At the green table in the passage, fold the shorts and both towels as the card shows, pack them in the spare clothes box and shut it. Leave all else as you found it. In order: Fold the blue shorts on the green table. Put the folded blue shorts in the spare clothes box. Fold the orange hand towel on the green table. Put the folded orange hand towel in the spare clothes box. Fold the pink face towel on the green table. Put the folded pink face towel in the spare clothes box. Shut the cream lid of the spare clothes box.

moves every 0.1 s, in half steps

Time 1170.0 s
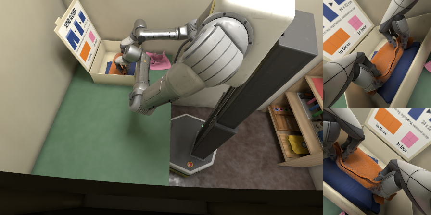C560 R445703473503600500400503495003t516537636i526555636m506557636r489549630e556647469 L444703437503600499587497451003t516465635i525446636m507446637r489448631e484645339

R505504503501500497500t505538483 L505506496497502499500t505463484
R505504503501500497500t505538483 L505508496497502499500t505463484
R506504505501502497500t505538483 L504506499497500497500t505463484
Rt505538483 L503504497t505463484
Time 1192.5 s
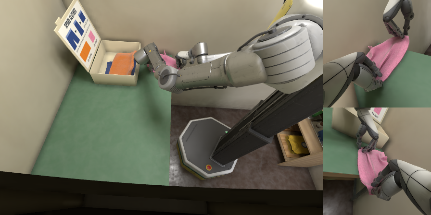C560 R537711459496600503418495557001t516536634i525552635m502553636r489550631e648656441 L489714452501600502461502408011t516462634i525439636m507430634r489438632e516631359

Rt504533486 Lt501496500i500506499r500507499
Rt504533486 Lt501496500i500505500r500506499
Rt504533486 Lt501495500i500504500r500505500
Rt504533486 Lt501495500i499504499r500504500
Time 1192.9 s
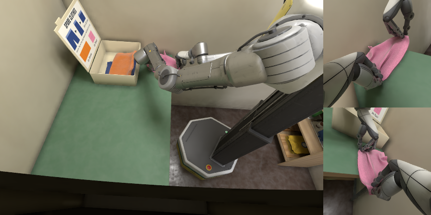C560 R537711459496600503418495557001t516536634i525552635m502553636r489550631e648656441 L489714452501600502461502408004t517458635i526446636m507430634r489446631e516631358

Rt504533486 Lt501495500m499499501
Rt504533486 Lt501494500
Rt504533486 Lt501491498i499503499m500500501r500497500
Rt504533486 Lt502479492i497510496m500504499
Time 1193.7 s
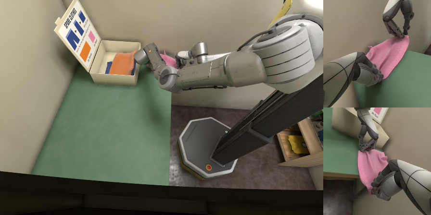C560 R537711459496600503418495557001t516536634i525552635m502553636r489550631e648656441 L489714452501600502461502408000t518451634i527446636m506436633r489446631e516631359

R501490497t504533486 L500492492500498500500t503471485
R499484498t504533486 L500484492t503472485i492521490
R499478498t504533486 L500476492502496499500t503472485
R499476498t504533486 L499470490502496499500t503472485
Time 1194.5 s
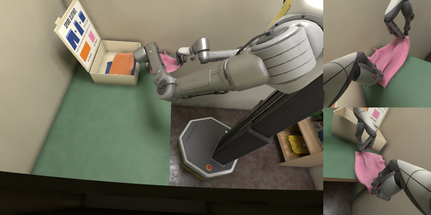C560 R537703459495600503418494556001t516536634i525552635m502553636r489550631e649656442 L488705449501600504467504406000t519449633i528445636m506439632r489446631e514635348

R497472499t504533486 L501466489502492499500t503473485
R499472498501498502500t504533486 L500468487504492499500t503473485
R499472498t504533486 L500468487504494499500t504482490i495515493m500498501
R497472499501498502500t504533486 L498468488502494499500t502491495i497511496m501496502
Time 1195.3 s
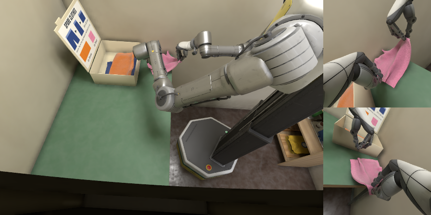C560 R536692459493600505416492554001t516536634i525552635m502554636r489550631e648655445 L488692444502600508477508403000t518454632i527444636m507432635r489445631e513637337

R502488499t504533486 L502486493t500499500
R502496499t504533486 Lt499506501i500499501m500502501
Rt504533486 Lt499505501m500503501
Rt504533486 Lt499503501m500504501
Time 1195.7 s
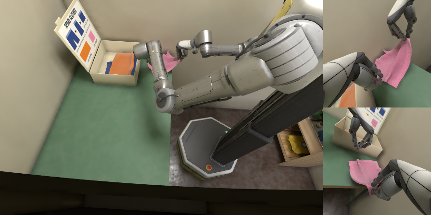C560 R536690459493600505416491554001t516536634i525552635m502554636r489550631e648655446 L488690444502600508478508403003t518456633i527443636m506432635r489445631e513638336

Rt504533486 Lt500501501m500505500
Rt504533486 Li499501500m500506500
Rt504533486 Lt500499500m500506499
Rt504533486 L502498499t500498500i499501499m500506499
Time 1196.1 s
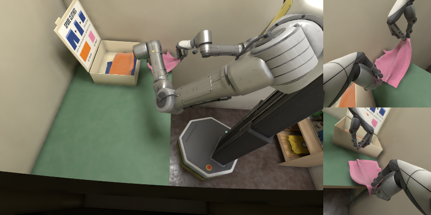C560 R536690459493600505416491554001t516536634i525552635m502554636r489550631e648655446 L488690444502600508478508403001t517459634i526444636m506439635r489445631e513638336

Rt504533486 Lm500505500
Rt504533486 L502498499t500498500m500504500
Rt504533486 Lt500497500
Rt504533486 Lt500501500i499502500m500501500
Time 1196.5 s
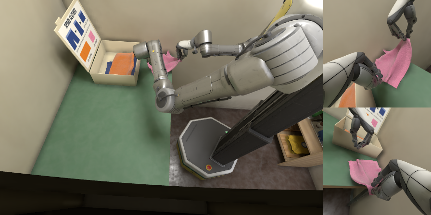C560 R536690459493600505416491554001t516536634i525552635m502554636r489550631e648655446 L488690444502600508478508403000t517456634i526444636m506445635r489445631e513638336

Rt504533486 L504502501t499502500i499500500m500498500r500498500
Rt504533486 L509510503t499508500i500493500m500491500r500491501
Rt504533486 L514516504t498513500i499490499m500485500r500485501
Rt504533486 L516520503t498514500i500483500m500485500r500483500
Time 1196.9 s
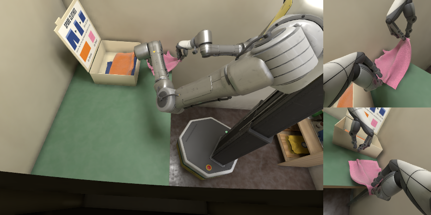C560 R536690459493600505416491554001t516536634i525552635m502554636r489550631e648655446 L489692445502600508478508403009t516463634i525439636m507437635r489437632e514638337

Rt504533486 L516522503i500487500m500489500r500489499
Rt504533486 L514524506498500501500
Rt504533486 L514526506t500501500
Rt504533486 L514526506
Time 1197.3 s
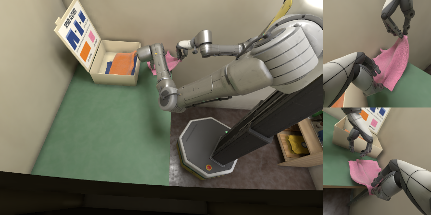C560 R536690459493600505416491554001t516536634i525552635m502554636r489550631e648655446 L492698446502600507478507403030t515473634i525426636m507426635r489426631e517640339

Rt504533486 L514526506
Rt504533486 L513526507
Rt504533486 L510528505
Rt504533486 L509528503
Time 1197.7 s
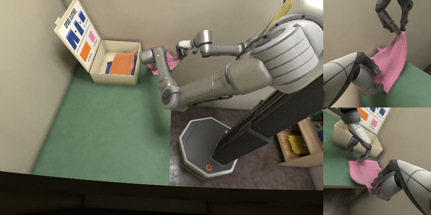C560 R536690459493600505416491554001t516536634i525552635m502554636r489550631e648655446 L495705448502600507478507403030t515472634i525426636m507426635r489426631e519641341

Rt504533486 L509526503
Rt504533486 L507524502498500501500
Rt504533486 L505522503
Rt504533486 L505522503
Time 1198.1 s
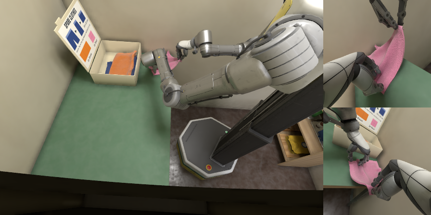C560 R536690459493600505416491554001t516536634i525552635m502554636r489550631e648655446 L496710449502600506478506403030t515472634i525426636m507426635r489426631e521641344

Rt504533486 L504518501
Rt504533486 L502512499
Rt504533486 L501510497
Rt504533486 L501506497
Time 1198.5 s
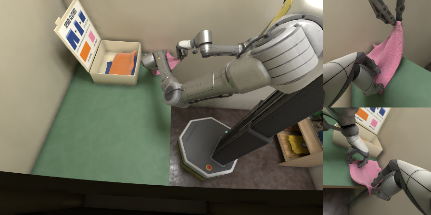C560 R536690459493600505416491554001t516536634i525552635m502554636r489550631e648655446 L497714449502600506478506403030t515472634i525426636m507426635r489426631e522641346

Rt504533486 L501506497m500500501
Rt504533486
Rt504533486
Rt504533486
Rt504533486
Rt504533486 Lt500497500i500504500m500503500r500503500
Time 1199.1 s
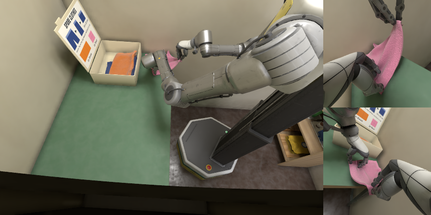C560 R536690459493600505416491554001t516536634i525552635m502554636r489550631e648655446 L497714449501600506478506403030t515473634i525426636m507427635r489426631e522641346

Rt504533486 Lt501496500i500506500m500505500r500505500
Rt504533486 Lm500505500
Rt504533486 L501504497t501495500i500506500m500505500r500505500
Rt504533486 Li500506500m500506500r500505500
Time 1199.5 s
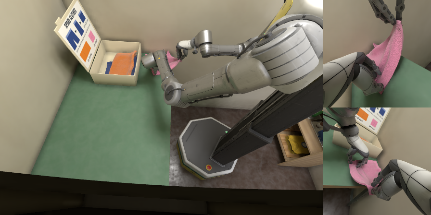C560 R536690459493600505416491554001t516536634i525552635m502554636r489550631e648655446 L497714449501600506478506403023t515471634i525433636m507431636r489432631e522641346

Rt504533486 Lt501494500i500506500m500506500r500505500
Rt504533486 Lt501494500i500506500m500506500r500505500
Rt504533486 Lt501493500i500507500m500506500r500505500
Rt504533486 Lt501493499i500507499m500507499r500505500
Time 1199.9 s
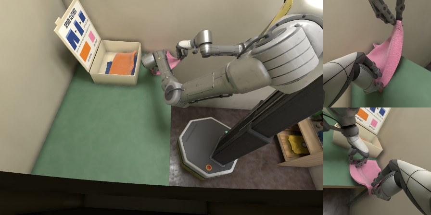C560 R536690459493600505416491554001t516536634i525552635m502554636r489550631e648655446 L496714449501600506478506403014t515468635i525440636m507436636r489438631e522641346

Rt504533486 Lt501492499i500507499m500507499r500505500
Rt504533486 Lt501492499i500507499m500507499r500505500
Rt504533486 Lm500504500r500505500
Rt504533486 Lt500497499i499502499m499502499r500506500
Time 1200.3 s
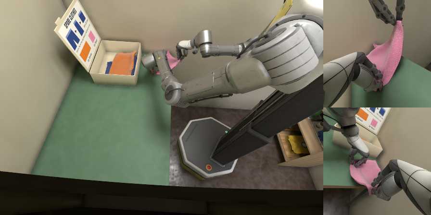C560 R536690459493600505416491554001t516536634i525552635m502554636r489550631e648655446 L497714450501600506478507403005t516464635i526446636m507440636r489444632e522641346

Rt504533486 Lt502484495i497508497m499506497r500506500
Rt504533486 Lt503472490i496514494m499510496
Rt504533486 Lt504464485i495518492m499512495
Rt504533486 Lt504466485
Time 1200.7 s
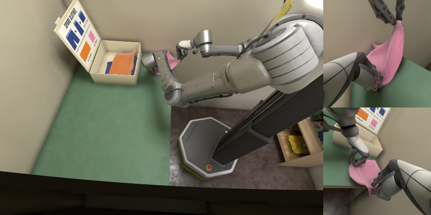C560 R536690459493600505416491554001t516536634i525552635m502554636r489550631e648655446 L497714450501600506478507403000t518456633i525450634m506444635r489449632e522641346

Rt504533486 Lt503472487m500509496
Rt504533486 Lt503473487
Rt504533486 Lt503473487m500507497
Rt504533486 Lt503473487i494518491m499506497
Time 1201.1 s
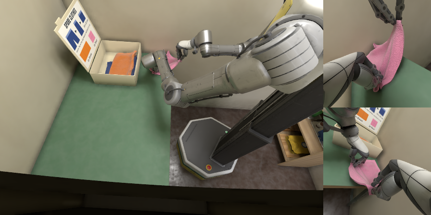C560 R536690459493600505416491554001t516536634i525552635m502554636r489550631e648655446 L497714450501600506478507403000t518453633i526448635m507449633r489449631e522641346

Rt504533486 Lt503473487m499505498
Rt504533486 Lt503473487
Rt504533486 Lt503474487i494520490
Rt504533486 Lt503474487
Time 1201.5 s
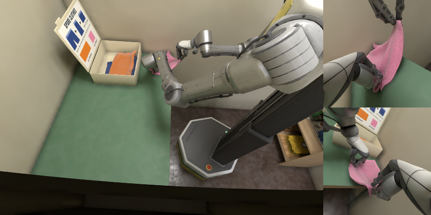C560 R536690459493600505416491554001t516536634i525552635m502554636r489550631e648655446 L497714449501600506478507403000t518453633i526447635m506449633r489449631e522641346

Rt504533486 Lt503474486
Rt504533486 Lt503474487
Rt504533486 Lt503474487i493519491
Rt504533486 Lt503474487
Rt504533486 Lt503474487
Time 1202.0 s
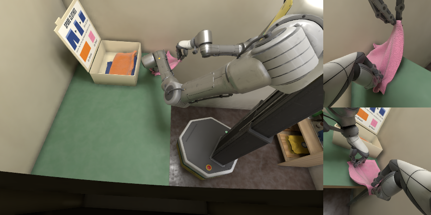C560 R536690459493600505416491554001t516536634i525552635m502554636r489550631e648655446 L497714449501600506478507403000t518452633i526447635m506449633r489449631e522641346

Rt504533486 Lt503474487
Rt504533486 Lt503474487
Rt504533486 Lt503474487m500506498
Rt504533486 Lt503474487
Rt504533486 Lt503474487
Rt504533486 L501502496t503474487m499505497
Rt504533486 L500494494t503473487
Rt504533486 L498484492t503474486
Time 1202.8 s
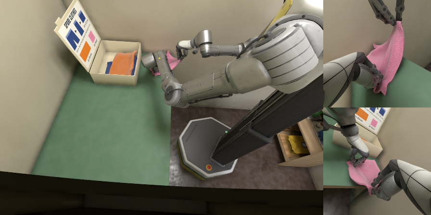C560 R536690459493600505416491554001t516536634i525552635m502554636r489550631e648655446 L497714449501600506478506403000t518452633i527447635m506452633r489449632e522641346

Rt504533486 L496476493t503474487
Rt504533486 L496470493t503474486
Rt504533486 L496468493t503474487
Rt504533486 L496468493t503474487
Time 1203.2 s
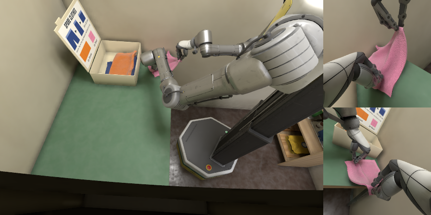C560 R536690459493600505416491554001t516536634i525552635m502554636r489550631e648655446 L495707448501600506478506403000t518451633i527447635m506453632r489449632e520641343

Rt504533486 L496466493502498499500t503474487
Rt504533486 L493466492502496499500t503474486
Rt504533486 L493466492t501489495i496507496m500497501r500496500
Rt504533486 L491466492500496500500t501489495i496508496
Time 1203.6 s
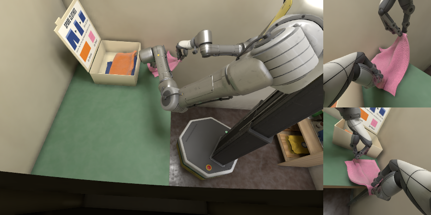C560 R536690459493600505416491554001t516536634i525552635m502554636r489550631e648655446 L494700447501600507480507402000t518451632i526445636m506451633r489447631e519641340

Rt504533486 L491468490502496499500t501486494i496510495m500499500
Rt504533486 L491470490502496499500t502477488i495518491m500503498
Rt504533486 L491470490t503486494i497513495m500501500
Rt504533486 L489472491500496500500t501495497i498507497m500498501
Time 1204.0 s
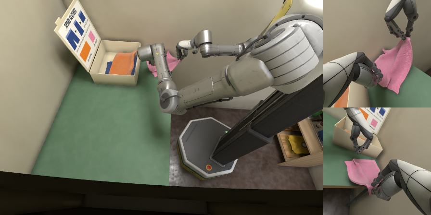C560 R536690459493600505416491554001t516536634i525552635m502554636r489550631e648655446 L491695445501600508483508402000t519450632i527444636m506451632r489445632e517640337

Rt504533486 L489474491t499505500i498502499m500496502
Rt504533486 L491476492502498499500i498502499m500496502
Rt504533486 Li499502500
Rt504533486 L499494498t500503501
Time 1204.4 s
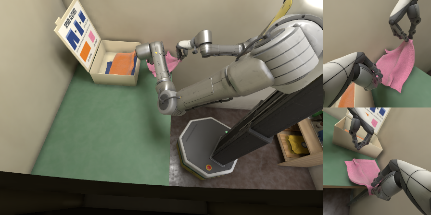C560 R536690459493600505416491554001t516536634i525552635m502554636r489550631e648655446 L489690444501600509485509402000t518454632i526444636m506448634r489445632e516640335

Rt504533486
Rt504533486
Rt504533486 L503500497i500500499r500499500
Rt504533486 L506506498498504501500t499505501i501494501m501494501r500494501
Rt504533486 L510512499498508501500t497517502i501483502m501486502r500485501
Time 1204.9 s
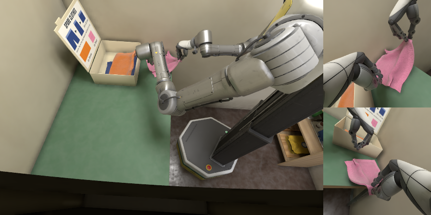C560 R536690459493600505416491554001t516536634i525552635m502554636r489550631e648655446 L489690444501600509484509402000t518456633i526445636m506446635r489445632e516640335

Rt504533486 L515514500498510501500t496524501i502472502m501474502r500475500
Rt504533486 L515518500498512501500t497521500i499481500m500480500r500479500
Rt504533486 L515520500498512501500i498488498r500488499
Rt504533486 L515520502498514501500m500494499r500495499
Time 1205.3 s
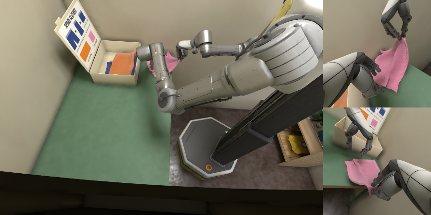C560 R536690459493600505416491554001t516536634i525552635m502554636r489550631e648655446 L492695444502600507475507403043t514480634i526420637m506422636r489419632e515639337

Rt504533486 L515520502498514501500t500501500
Rt504533486 L515522502498514501500
Rt504533486 L513524500496516501500
Rt504533486 L511524501496514501500
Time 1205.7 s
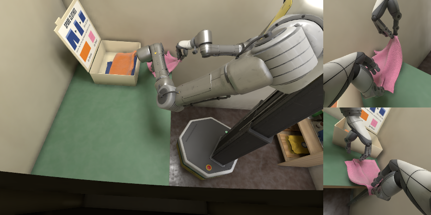C560 R536690459493600505416491554001t516536634i525552635m502554636r489550631e648655446 L495701445502600504464505407047t513481634i525418636m507418636r489417631e514638340

Rt504533486 L511524501498512501500
Rt504533486 L510524499500508500500
Rt504533486 L508524500500504500500
Rt504533486 L509524501
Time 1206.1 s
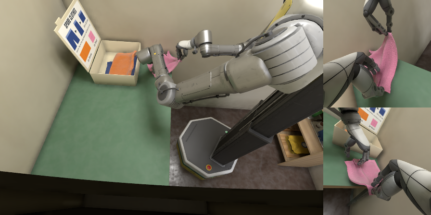C560 R536690459493600505416491554001t516536634i525552635m502554636r489550631e648655446 L497706445502600503458503409047t513481634i525418636m507418636r489417631e515637343

Rt504533486 L509522501
Rt504533486 L506522500
Rt504533486 L504520501
Rt504533486 L504516501
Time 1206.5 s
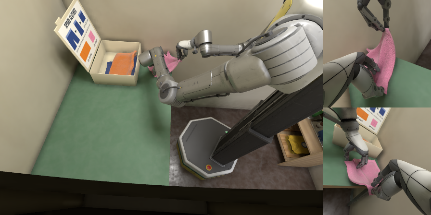C560 R536690459493600505416491554001t516536634i525552635m502554636r489550631e648655446 L498712446502600503458503409047t513481634i525418636m507418636r489417631e517638345

Rt504533486 L504514499
Rt504533486 L501512497
Rt504533486 L501508497
Rt504533486 L501504497
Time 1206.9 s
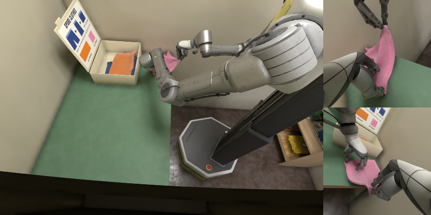C560 R536690459493600505416491554001t516536634i525552635m502554636r489550631e648655446 L498714446502600503458504409047t513481634i525417636m507418636r489417631e518638347

Rt504533486
Rt504533486 Lt500499501
Rt504533486 Lm500499500
Rt504533486 Li499501499
Rt504533486 Lt500498500i499503499m500502499r500501500
Rt504533486 Lt501495500i500506500m500505500r500505500
Rt504533486 Li500504500
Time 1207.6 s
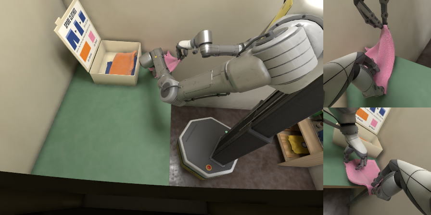C560 R536690459493600505416491554001t516536634i525552635m502554636r489550631e648655446 L498714446501600503458503409044t513480634i524420635m507420635r489419631e518638347

Rt504533486 Lt501495500i500504500m500504500r500505500
Rt504533486 L502502499t501494500i500505500m500505500r500505500
Rt504533486 Lm500505500r500505500
Rt504533486 Lt500498499i500505500m500505500r500505500
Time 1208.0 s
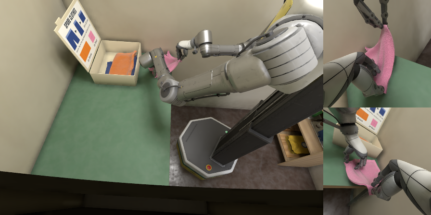C560 R536690459493600505416491554001t516536634i525552635m502554636r489550631e648655446 L498714446501600503458503409037t514479635i525425636m507425635r489425631e518638347

Rt504533486 Li500505500m500505500r500505500
Rt504533486 Li500505500m500505500r500505500
Rt504533486 Lt500499500i500505500m500506500r500505500
Rt504533486 L501502497i500506500m500506500r500505500
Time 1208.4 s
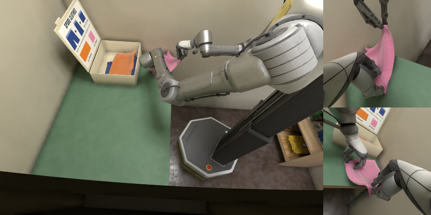C560 R536690459493600505416491554001t516536634i525552635m502554636r489550631e648655446 L498714446501600503458503409033t514479634i525430636m507430636r489432631e518638347

Rt504533486 Li500506499m500506499r500505500
Rt504533486 Li500507499m500506499r500505500
Rt504533486 Li500506500m500506500r500505500
Rt504533486 Li500505500m500505500r500505500
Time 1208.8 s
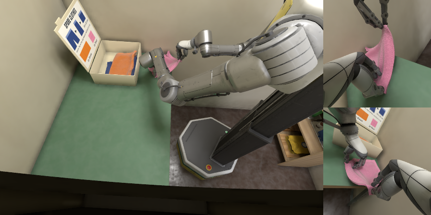C560 R536690459493600505416491554001t516536634i525552635m502554636r489550631e648655446 L499714446502600503458503409027t514480634i525436636m507436635r489438631e518638347

Rt504533486 Li500505500m499505500r500505500
Rt504533486 Li500507499m499507499r500505500
Rt504533486 Lr500505500
Rt504533486 Li499507500m500506500r500505500
